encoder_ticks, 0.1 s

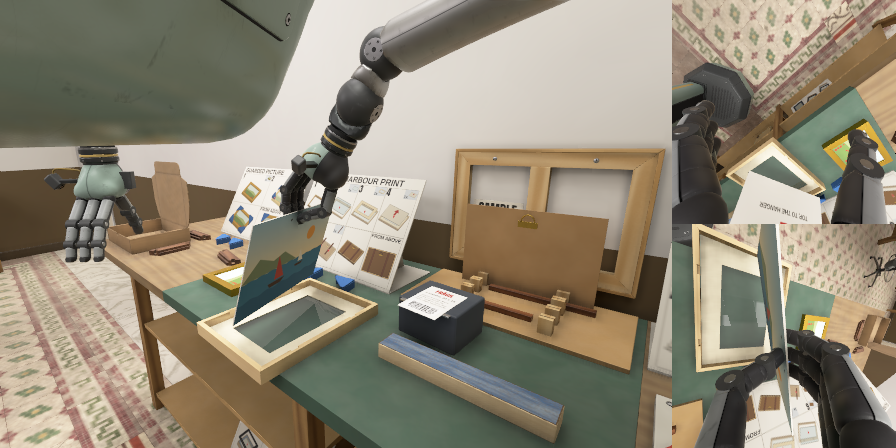R joints 92 27 -105 99 -44 3 85, 556 43 231, 12 53 -84, 19 82 54, 0, tips 0 -7 143, 23 6 146, 0 6 146, -23 6 146. L joints 100 67 -113 111 -76 -2 -32, 458 383 191, 1 2 -100, 97 26 1, 126, tips 0 84 140, 23 -82 142, 0 -83 142, -23 -82 142. Torso joints 860. Base. Camera -51 -179 368, 94 23 -24, 24 -97 -2
3098,2361,858,3172,1552,2085,3017,0,0,-7,143,23,6,146,0,6,146,-23,6,146,3188,2807,764,3308,1182,2023,1683,126,0,84,140,23,-82,142,0,-83,142,-23,-82,142,860,0,0,2048

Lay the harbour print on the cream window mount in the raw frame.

3058,2357,852,3162,1587,2051,2998,0,0,18,128,23,-11,137,0,-9,138,-23,-12,137,3188,2807,764,3308,1182,2023,1683,126,0,83,140,23,-82,142,0,-82,142,-23,-83,142,860,0,0,2048
